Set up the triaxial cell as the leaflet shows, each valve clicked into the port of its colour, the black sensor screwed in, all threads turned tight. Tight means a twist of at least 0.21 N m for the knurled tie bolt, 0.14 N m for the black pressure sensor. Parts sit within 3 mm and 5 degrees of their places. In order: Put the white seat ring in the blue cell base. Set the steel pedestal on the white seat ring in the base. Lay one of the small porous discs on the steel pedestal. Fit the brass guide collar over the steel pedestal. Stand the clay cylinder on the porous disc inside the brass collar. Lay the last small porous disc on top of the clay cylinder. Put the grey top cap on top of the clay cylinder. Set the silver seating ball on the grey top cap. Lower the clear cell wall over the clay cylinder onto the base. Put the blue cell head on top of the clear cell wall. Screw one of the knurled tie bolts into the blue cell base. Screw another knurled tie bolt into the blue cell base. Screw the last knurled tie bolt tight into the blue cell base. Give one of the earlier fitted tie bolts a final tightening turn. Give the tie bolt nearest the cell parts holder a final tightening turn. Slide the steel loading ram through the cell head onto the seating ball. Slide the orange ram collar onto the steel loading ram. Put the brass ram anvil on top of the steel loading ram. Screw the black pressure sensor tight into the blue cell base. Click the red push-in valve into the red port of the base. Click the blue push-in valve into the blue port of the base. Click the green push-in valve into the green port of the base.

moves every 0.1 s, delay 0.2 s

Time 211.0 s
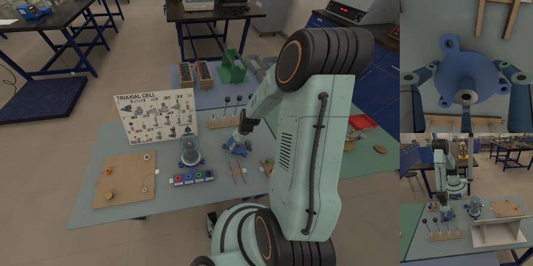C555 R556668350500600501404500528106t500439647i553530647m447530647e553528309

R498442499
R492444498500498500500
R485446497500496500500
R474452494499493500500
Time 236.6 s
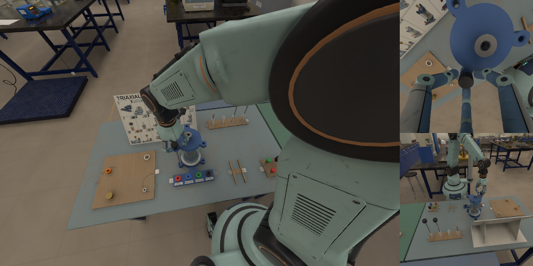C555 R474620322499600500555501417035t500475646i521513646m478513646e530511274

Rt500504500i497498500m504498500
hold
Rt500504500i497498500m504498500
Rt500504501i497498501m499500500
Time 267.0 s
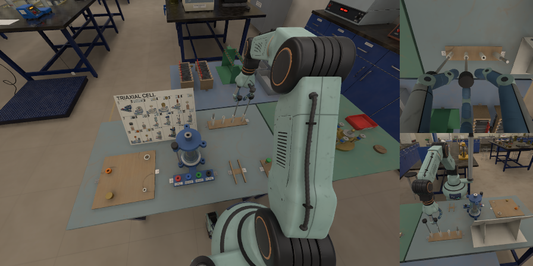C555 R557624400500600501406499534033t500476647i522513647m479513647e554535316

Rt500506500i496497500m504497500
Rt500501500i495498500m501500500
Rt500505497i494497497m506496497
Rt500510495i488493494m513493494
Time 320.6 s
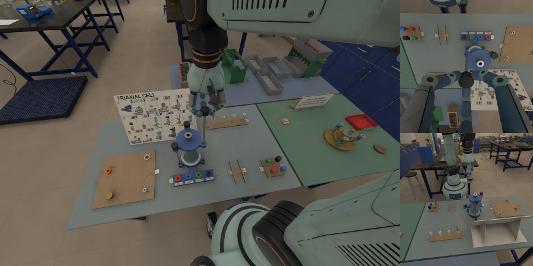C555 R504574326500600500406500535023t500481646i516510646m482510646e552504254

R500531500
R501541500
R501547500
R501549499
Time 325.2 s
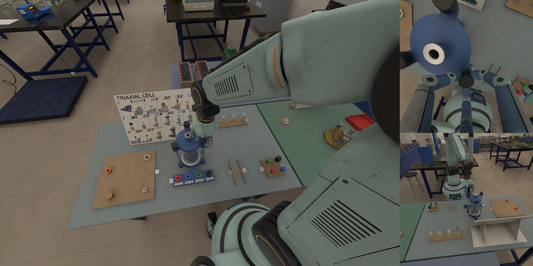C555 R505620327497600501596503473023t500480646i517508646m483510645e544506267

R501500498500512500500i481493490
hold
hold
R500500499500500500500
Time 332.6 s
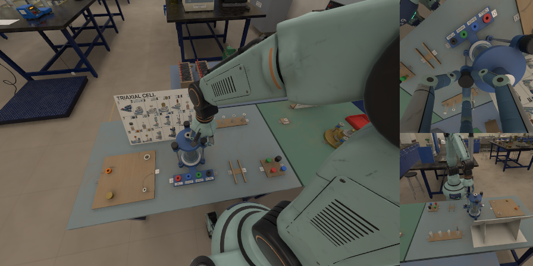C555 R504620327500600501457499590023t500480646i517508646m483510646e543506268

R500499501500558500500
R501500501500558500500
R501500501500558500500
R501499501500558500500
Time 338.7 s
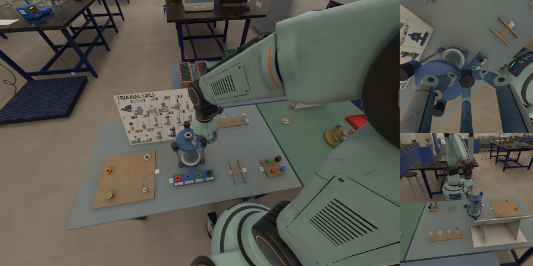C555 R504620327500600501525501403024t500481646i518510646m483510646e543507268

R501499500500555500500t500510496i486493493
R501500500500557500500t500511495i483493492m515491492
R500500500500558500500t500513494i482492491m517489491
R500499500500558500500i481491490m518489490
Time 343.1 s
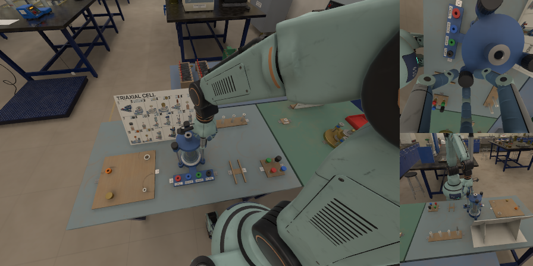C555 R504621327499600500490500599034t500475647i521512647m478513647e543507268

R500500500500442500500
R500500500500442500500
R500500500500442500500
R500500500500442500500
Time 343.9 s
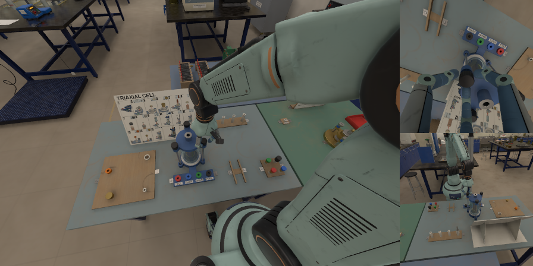C555 R505621327499600500404499474034t500475647i521512647m478513647e543507268

R500500500500442500500
R500500500500443500500
R500500500500442501500
R500500500500443501500
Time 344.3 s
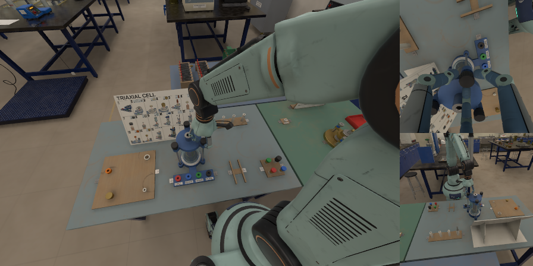C555 R505621327500600500459500409034t500475647i521512647m478513647e543507268

R500499500501446500500i501501500
R500500500501466500500
R500500500
hold
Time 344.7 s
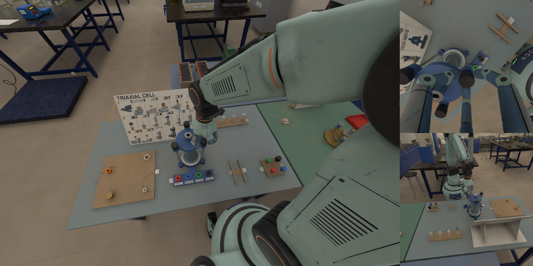C555 R504620327499600501529501404035t500475647i522513647m478513647e543506268

hold
Rt500506500i496497500m505497500
hold
Rt500506500i496497500m505497500
Rt500506500i495498500m501499500
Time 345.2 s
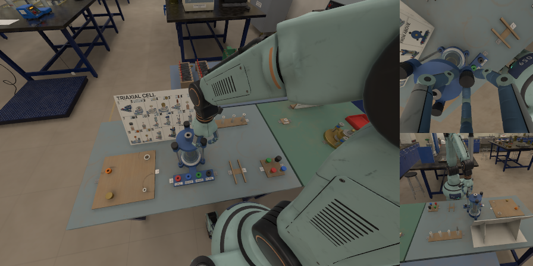C555 R504620327499600501530501405030t500478647i521512647m480512647e543506268

Rt500503499i497498499m505497498
Rt500508496i490494495m512493494
Rt500511494i486492492m516490491
Rm515491492
R500500500500513500500
R500500500500536500500
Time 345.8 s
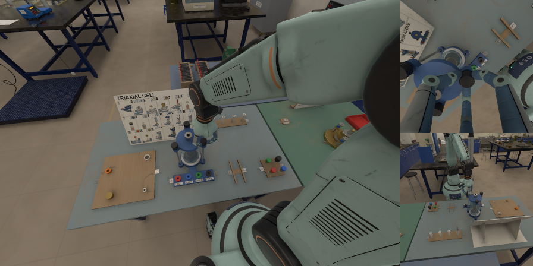C555 R504621327499600501530501405024t500481647i518510646m482510647e543506268

R500500500500552500500
R500500500500558500500t500511495i486493493
R500500500499559500500t500513494i484492492m516489491
R499500500499558500500t500514493i482491490m518488490
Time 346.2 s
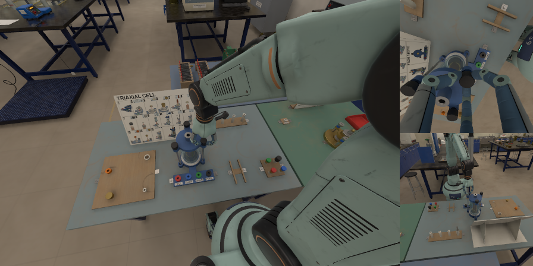C555 R504621327499600501474501404024t500481647i518509646m483511647e543507268

R499500500500558500500t500515493i481491490m519488489
R499500500500558500500
R499500500500559500500i480492490m518488490
R499500500500558500500
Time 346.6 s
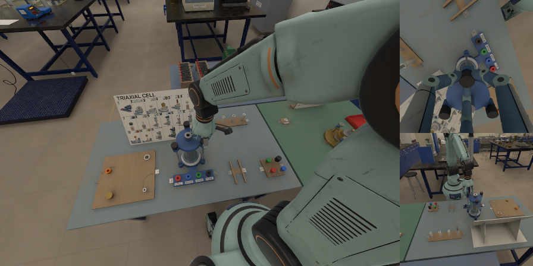C555 R504621327499600501409500459023t500481647i518509646m484510646e543507268

R499500500500558500500
R499500501500559500500
R499500501500558500500
R499500501500558500500
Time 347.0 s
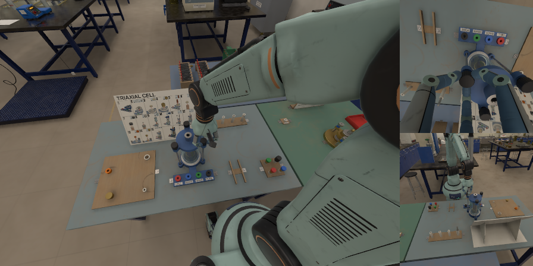C555 R505621327499600500410499544023t500481647i518509646m483510646e543507268

R499500501500559500500
R499500501500559500500
R499500501500559500500
R499500502500558500500
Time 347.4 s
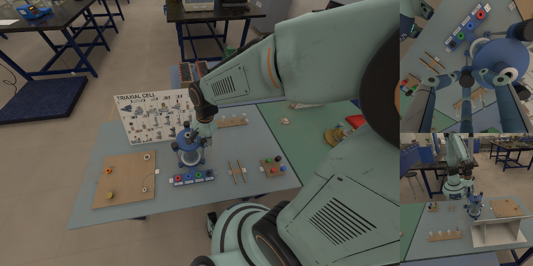C555 R505621327500600500478500597023t500481647i518509646m483510647e543507268

R500500502500558500500i480493490m518487490
R500500501501558500500
R500500501501558500500
R500500501500559500500
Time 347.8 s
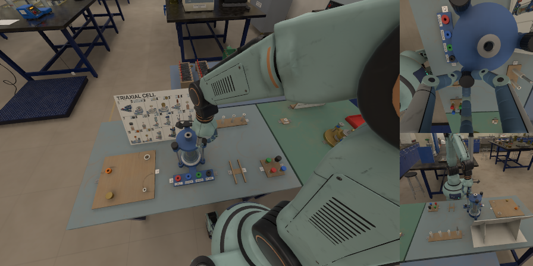C555 R505621327499600500560501580023t500481647i518509646m483510647e543507268

R500500501500559500500
R500500501500560500500
R501500500500558500500
R501500500500558500500
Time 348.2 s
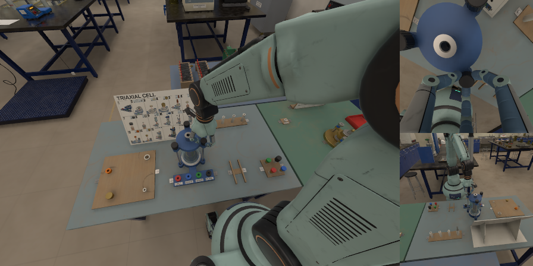C555 R504621327499600500600501503023t500481647i517510646m482510647e543507268

R500500500500545500500
R500500500500523500500
Rt500513494i484493492m517490491
Rt500511495i487495494m514491493
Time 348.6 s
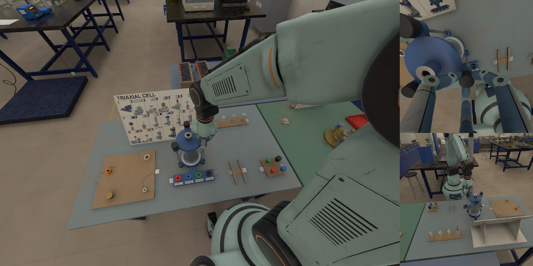C555 R504621327498600501577502436023t500481647i517510646m482510647e543507268

hold
hold
Ri487494494
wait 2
R500501500500497500500t500506498i493497497m507496497
R500501500500490500500t500501500i499500500m501500500
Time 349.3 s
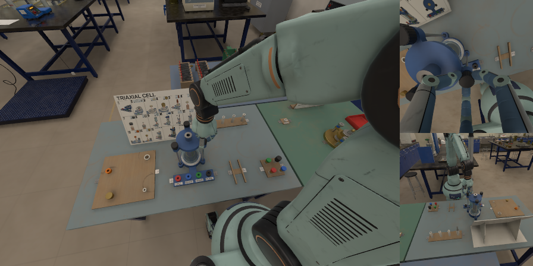C555 R504621327499600501576502435023t500481647i517510646m482510647e543507268

R501501500500471499500t500498500i502501500m498501500
R501501500500452499500t500496500i504502500m497502500
R500501499500443500500t500495499i505502500m496503499
R500500500501443500500t500495499i503501500m497502499
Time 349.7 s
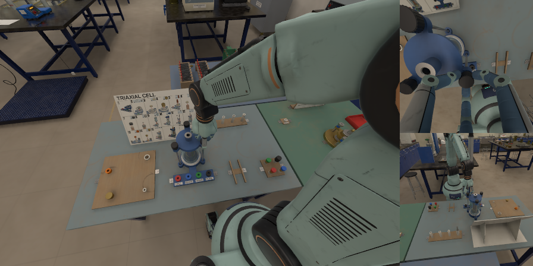C555 R505621327499600500596501471029t500478647i519511646m480511647e543507268

R500500500501442500500t500498500m499501500
R500500500500442500500
R500500500500443500500
R500500500500442500500
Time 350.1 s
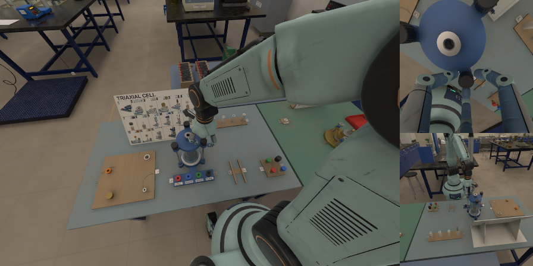C555 R504621327499600501584500554035t500474647i522512646m477513647e543507268

R500500500500443500500
R500500500500442500500
R500500500500442500500
R500500500500443500500
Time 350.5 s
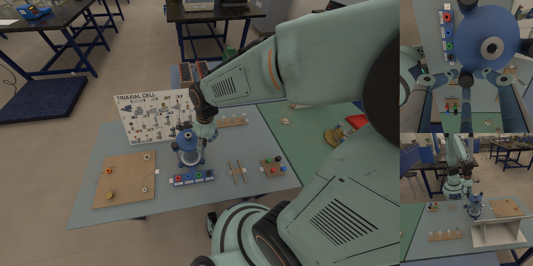C555 R504621327499600501513499599035t500475647i522512646m478513647e543506268

R500500500500443500500
R500500500500442500500
R500500500500442500500
R500500500500442500500
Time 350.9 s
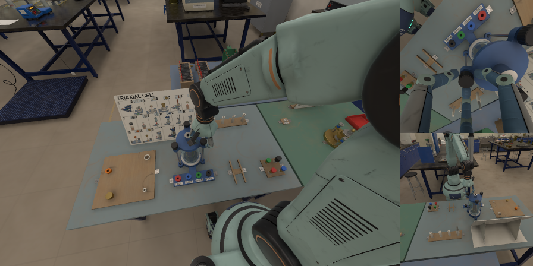C555 R504621327498600501433498574035t500475647i522512646m478513647e543507268

R500500500500442500500
R500500500500443500500
R500500500500442500500
R500500500500442500500
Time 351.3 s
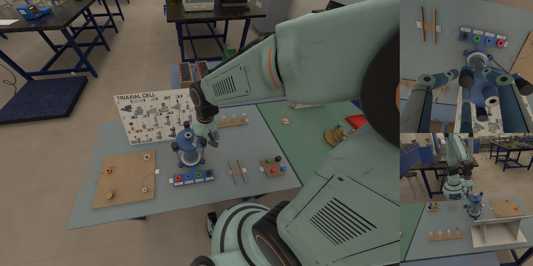C555 R505621327499600500400499496035t500475647i522512646m478513647e543507268

R500500500500442500500
R500500500501442500500
R500500500501442500500
R500500500500442500500
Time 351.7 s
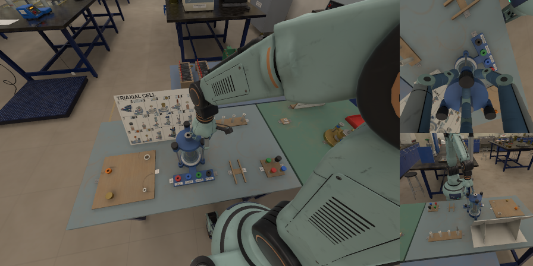C555 R505621327499600500438499421035t500475647i522512646m478513647e543507268

R500500500500443500500
R500500500500446500500
R500500500500466500500
hold
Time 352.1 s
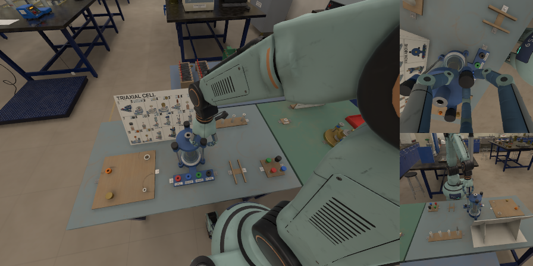C555 R505621327500600500519500402035t500475647i522512646m478513647e543507268

hold
hold
Rt500505500i496498500m505497500
hold
Rt500506500i496498500m505497500
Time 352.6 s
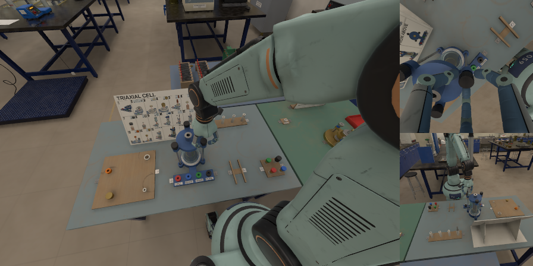C555 R505621327500600500528500404033t500476647i521512646m478512647e543507268

Rt500503500i496498500m506497500
Rt500501499i499500500m502499499
Rt500514493i484491491m517490490
Rt500526485i470483478m531482476
Rt500534478i462478467m539477465
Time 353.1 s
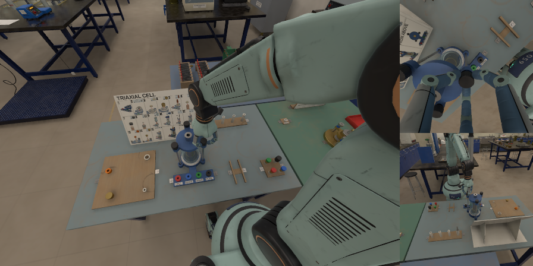C555 R505621327500600500528500404024t500480647i518510646m483510647e543507268

R500499500500513500500
R500499500500536500500t500532479
R500499500500553500500
R500499500500558500500m538478467
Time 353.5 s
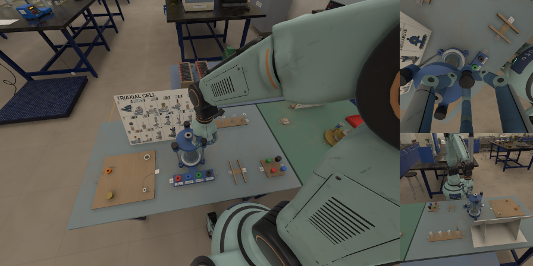C555 R504621327500600500503500400022t500482646i516510645m484510646e543507268

R500499500500559500500
R500499500500558500500
R499499500500559500500
R499499500500560500500
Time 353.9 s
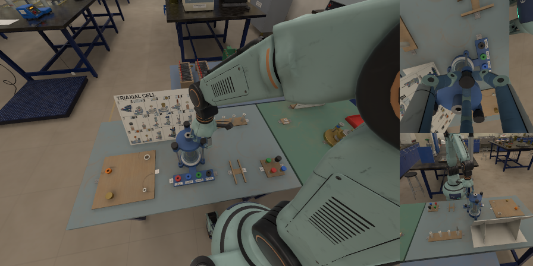C555 R504622327499600500426499433022t500482646i517510645m484510646e543507268

R499499500499559500500
R499499500499559500500
R499499500500559500500
R499499500500559500500
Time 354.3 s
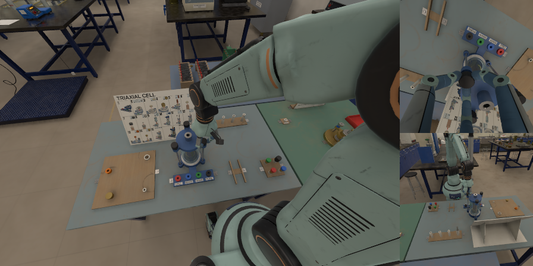C555 R504622327499600500401499517022t500482646i517510645m484510646e543507268

R499499501500560500500
R499499501500559500500
R499499501500559500500
R499499501500559500500
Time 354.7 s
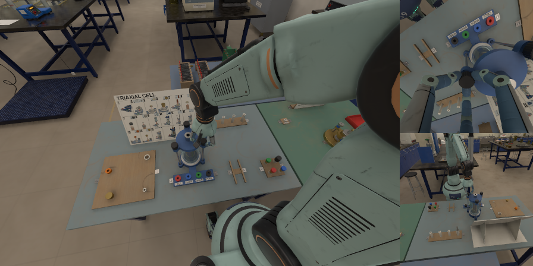C555 R505622327499600500451499587022t500481646i517510645m484509646e543507268

R499499501500559500500
R499499502500559500500
R500499502500559500500m537477467
R500499502500559500500
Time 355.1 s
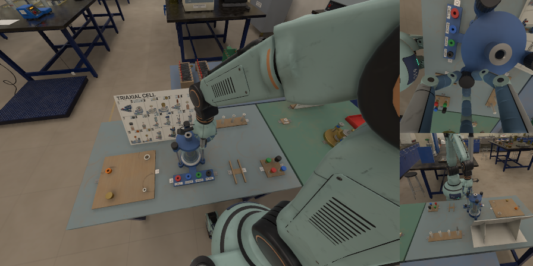C555 R505622327499600500536500593022t500481646i517510645m484509646e543507268

R500499501500559500500
R500499501500559500500
R500499501500559500500
R500499501500558499500
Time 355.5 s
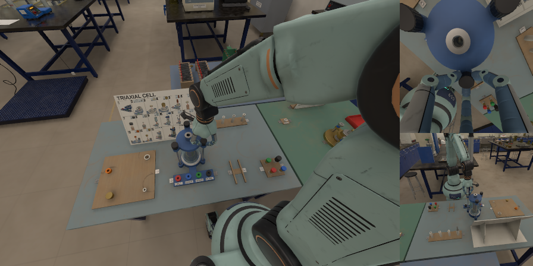C555 R505622327499600500595501530022t500481646i516510645m484509646e543507268

R501499501500552499500
R501499501500539500500
R501499501500528500500
R501499501500525500500
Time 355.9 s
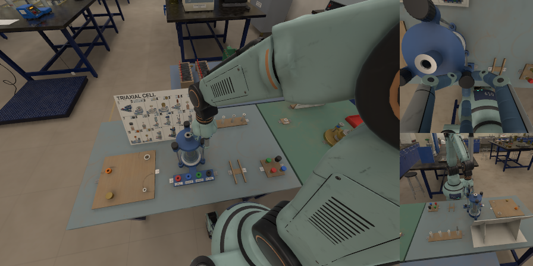C555 R505622327499600500591501458022t500482646i516510645m484509646e543507269

R501499501500519500500
R501499501500509500500
hold
hold
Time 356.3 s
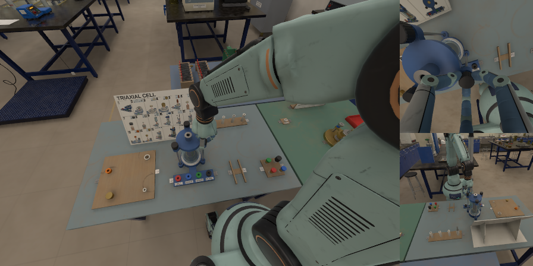C555 R505622327499600500576501435022t500482646i516510645m484509646e543507269

R500500500500500500500i464477468
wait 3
R501499501500496500500t500528483i468480474m533480473
R501499501500490500500t500512495i485490492m516490492
R501498501501473500500t500499500i501500500m500501500
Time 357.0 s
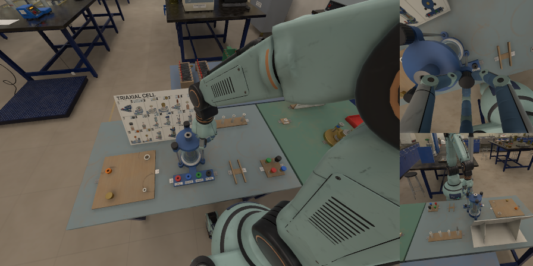C555 R504622327499600500576501435022t500481646i516510645m484509646e543507268

R500498501501456500500t500497500i503501500m499502500
R500499501500448500500t500497499i504501500m498503499
R500499500500448500500
R500499500500447500500
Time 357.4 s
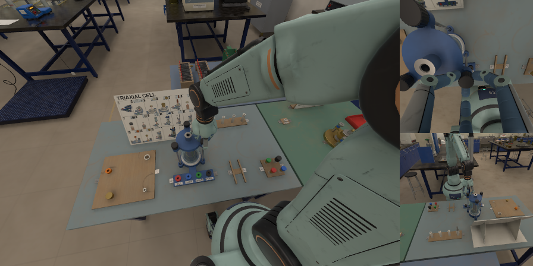C555 R504621327499600501597501478028t500479646i518511646m480510647e543507268

R500500500500447500500
R500500500500447500500m499501500
R500500500500447500500t500498501i501501500
R500500500500448500500
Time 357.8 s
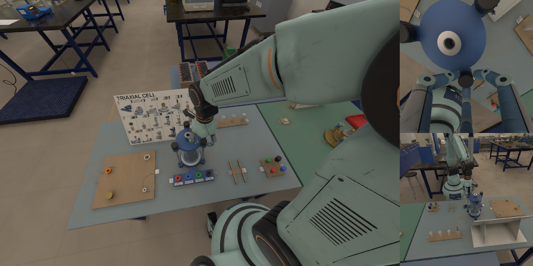C555 R504621327499600501584500555031t500477645i520512646m480512646e543507268

R500500500500451500500
R500500500500470500500i501500501m499500501
R500500500500489500500
Rm499500500
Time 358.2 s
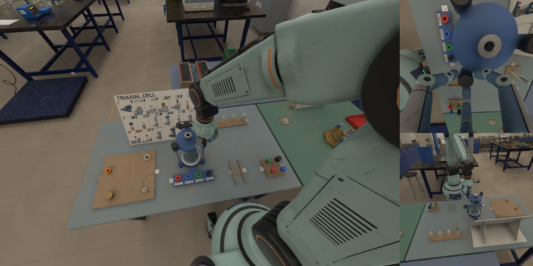C555 R504621327499600501526499596033t500475646i521513646m479512646e543507268

Rt500499500
Rt500504501i495497500m505497500
Rt500504500m504498500
Rt500505500i495497500m504498500
Rt500501500i495497500m505497500
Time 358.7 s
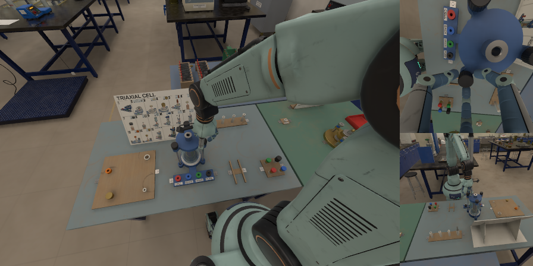C555 R504621327499600501522499597030t500477647i520511647m480511647e543507268

Rt500501499i498499499m501499499
Rt500514494i483490490m516491491
Rt500527485i469482477m530483478
Rt500534478i462478465m538478466
R501499500500502500500m537478468
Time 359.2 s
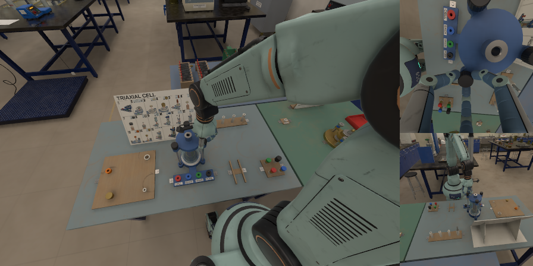C555 R504621327499600501522499597023t500479646i516509646m483510646e543507268

R501499500500513500500t500532480i463478467
R501499500500524500500
R501499500500529500500
R500499500500530500500
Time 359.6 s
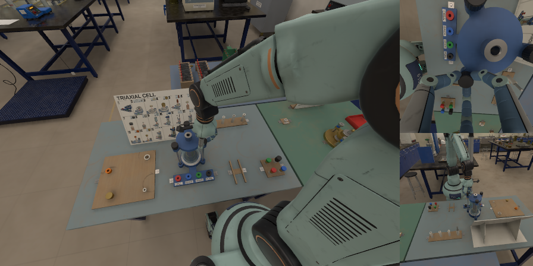C555 R505621327499600501535500594022t500481646i516509646m484510645e543507268

R500499500500530500500
R500499500500531500500
R500499500500530500500
R500499500500530500500
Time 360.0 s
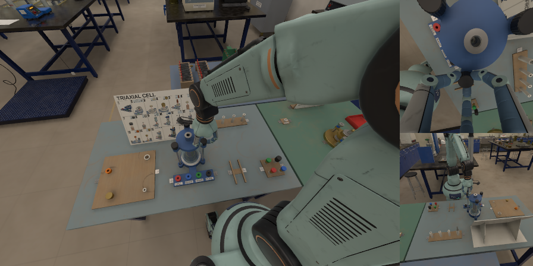C555 R505621327499600501572500569021t500481646i516508646m485510645e543507268

R500499500500530500500
R500499501500531500500i462480467m534476469
R500499501500531500500
R500499501500529500500
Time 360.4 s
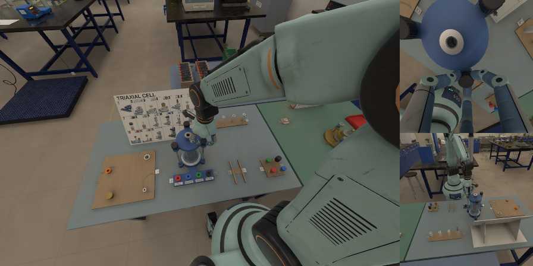C555 R505621327499600501595501530021t500481646i517508646m485511645e543507268

R500499501500522500500
R500499501500515500500i460482467m533474469
R500500500500500500500
hold
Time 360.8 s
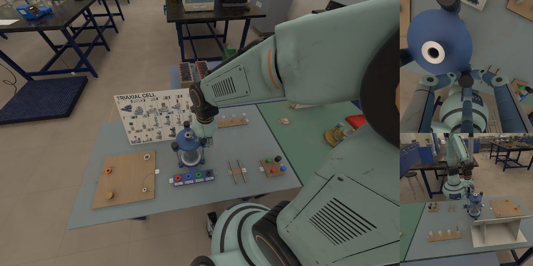C555 R505621327499600501600501493022t500480646i517507646m486512645e543507268

hold
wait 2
R500500500500501500500
R500500500500505500500i460483467m532473469
R500500500500510500500
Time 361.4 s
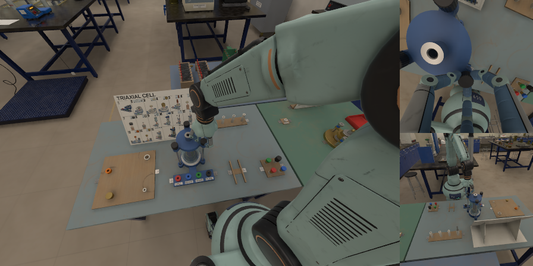C555 R505621327499600501600501496021t500480646i517508646m485511645e543507268

R500500500500512500500
R500500500500512500500
R500500501500512500500
R500500501500511500500
